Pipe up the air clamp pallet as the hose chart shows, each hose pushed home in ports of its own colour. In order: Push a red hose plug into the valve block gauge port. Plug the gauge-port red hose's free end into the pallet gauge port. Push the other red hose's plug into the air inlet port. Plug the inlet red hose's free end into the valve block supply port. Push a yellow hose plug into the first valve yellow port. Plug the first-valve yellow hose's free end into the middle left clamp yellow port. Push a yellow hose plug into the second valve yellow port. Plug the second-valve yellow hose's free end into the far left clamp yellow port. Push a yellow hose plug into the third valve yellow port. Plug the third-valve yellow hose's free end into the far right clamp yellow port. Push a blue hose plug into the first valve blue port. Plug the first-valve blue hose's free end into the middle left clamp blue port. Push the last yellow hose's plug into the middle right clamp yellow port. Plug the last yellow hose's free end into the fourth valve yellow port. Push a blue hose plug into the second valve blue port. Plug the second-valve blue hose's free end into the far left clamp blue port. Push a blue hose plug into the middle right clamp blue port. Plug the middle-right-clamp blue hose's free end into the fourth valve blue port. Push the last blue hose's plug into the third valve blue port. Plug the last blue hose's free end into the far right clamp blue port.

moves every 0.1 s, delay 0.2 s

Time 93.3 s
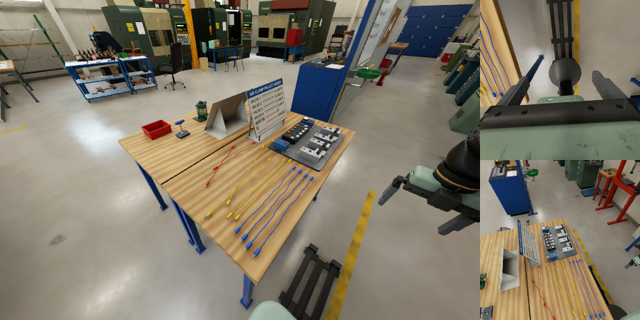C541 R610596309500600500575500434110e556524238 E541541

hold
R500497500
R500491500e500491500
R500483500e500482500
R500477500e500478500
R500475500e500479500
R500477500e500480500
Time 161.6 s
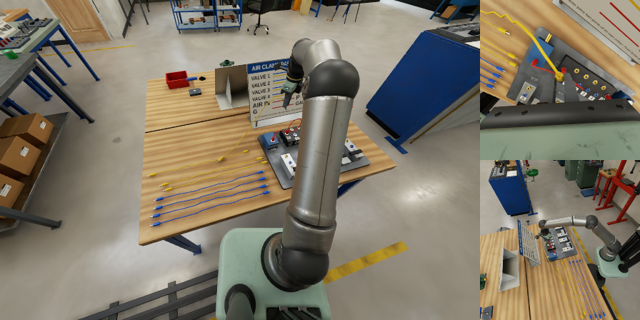C555 R558623419495600503560501580013e548547330 E500555

R523523502511517509500
R519526503512518508500
R514528503512518507500
R511530503512517507500
R507531502511514505500
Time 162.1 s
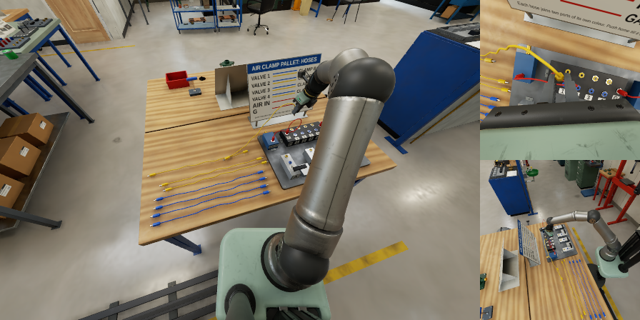C555 R572634420482595527584501555013e559544324 E500555

R504530501509512503500
R502527501507509502500
R502523501505506502500
R501517500e507507504
R499513500
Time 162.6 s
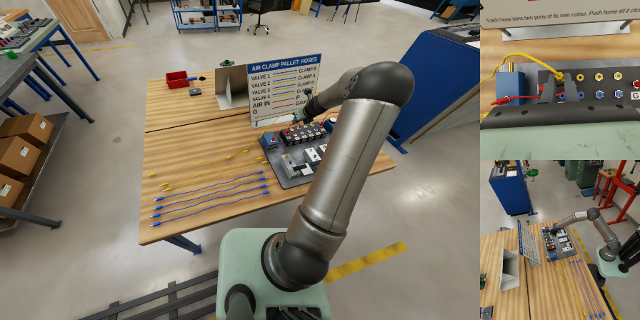C555 R576651421484586548595500532014e566546323 E500555

R498507500500500500500
hold
hold
hold
R500493501
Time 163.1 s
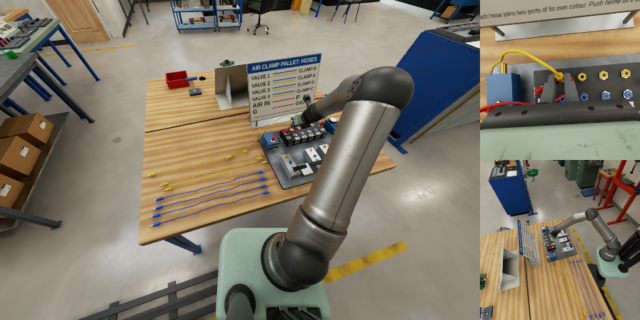C555 R576656421484585551596501529014e569548325 E500555

R501485501
R501482504
R500484509
R500493516
R502504518
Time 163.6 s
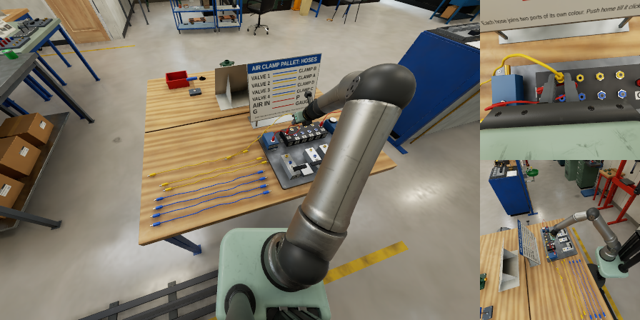C555 R576651422484585551596501529014e567546324 E500555

R501515512
R500520504
R500517494
R499512487
R499505481
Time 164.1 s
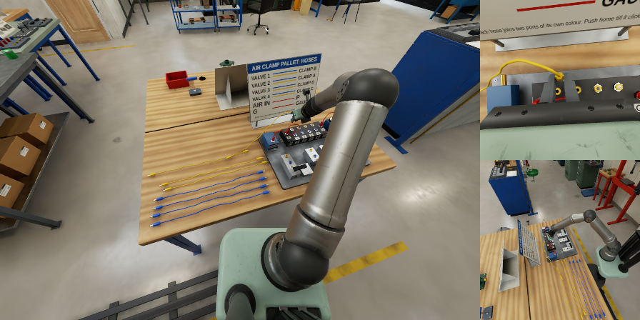C555 R576654429484585550596501530014e567551329 E500555

R499501479
R498500482
R498500488
R500499499
R501499508
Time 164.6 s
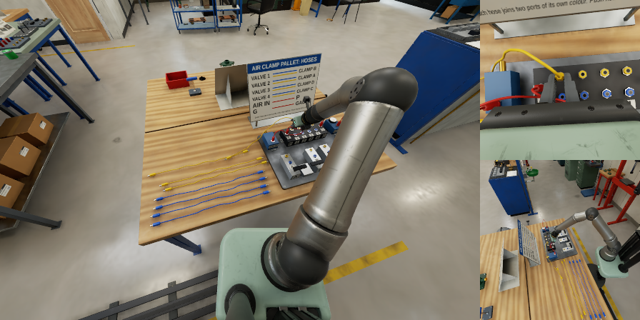C555 R576658419484585551596500530014e570548324 E500555

R500499509
R500498506
R500498502
hold
hold
